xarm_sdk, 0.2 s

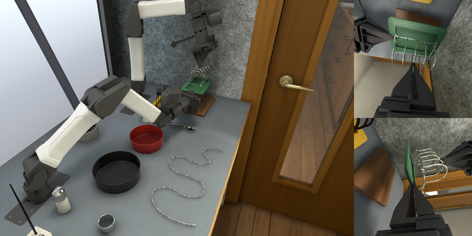R 330 326 890, 31 95 0, -1 0 100, 3. L 339 407 990, 34 -1 -94, 4 100 0, 3. Camera 639 -622 1427, -30 77 -56, 93 37 1
right.set_servo_cartesian([330.2, 325.8, 889.9, 89.9, 0.4, 161.8])
right.set_gripper_position(39)
left.set_servo_cartesian([338.6, 407.1, 989.8, -179.9, 20.0, 177.9])
left.set_gripper_position(29)

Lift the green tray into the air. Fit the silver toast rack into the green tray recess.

right.set_servo_cartesian([330.2, 325.8, 889.9, 90.0, 0.4, 161.8])
right.set_gripper_position(0)
left.set_servo_cartesian([333.8, 406.6, 981.5, -179.9, 20.3, 178.0])
left.set_gripper_position(0)
